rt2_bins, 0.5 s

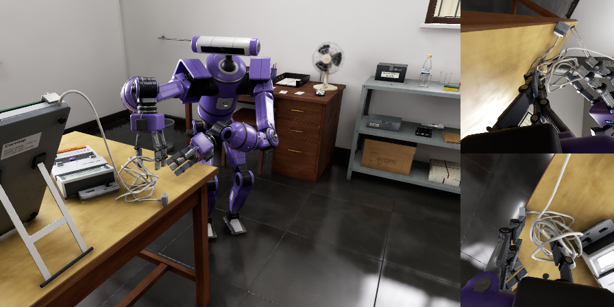R 754 -445 894, 24 -4 -97, -43 -90 -7, 60. L 658 -355 821, 35 -86 -38, 73 0 68, 0. Camera 1815 -474 1376, -88 26 -40, 28 96 1

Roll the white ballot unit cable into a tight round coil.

0 126 126 84 130 137 128 135 128 128 128 128 128 128 255
